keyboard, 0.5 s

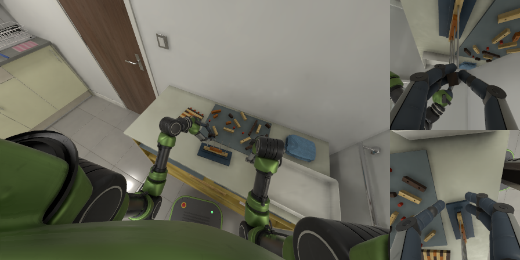R 294 645 261, 0 100 0, -46 0 -89, 34, tips 0 -26 146, 12 25 147, -12 25 147. L 80 594 348, 75 64 -15, 22 -3 98, 6, tips 0 14 145, 12 -6 145, -12 -13 147. Base. Camera 801, 0 84 54, 100 0 0

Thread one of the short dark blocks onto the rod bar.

L> s1 x6
